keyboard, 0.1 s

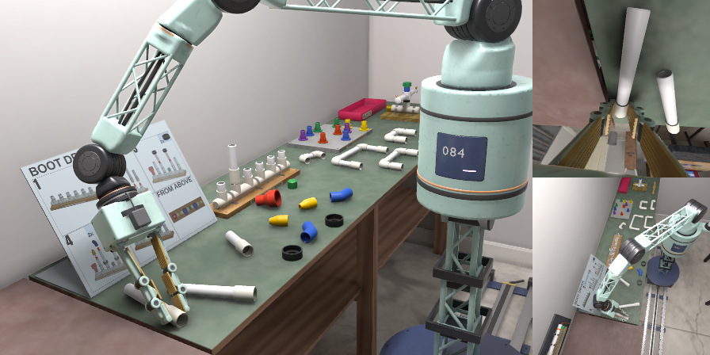R -230 618 943, 43 80 -43, 70 1 72, 30. Base. Camera 650, -2 34 94, 100 6 0

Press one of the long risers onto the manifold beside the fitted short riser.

> x30
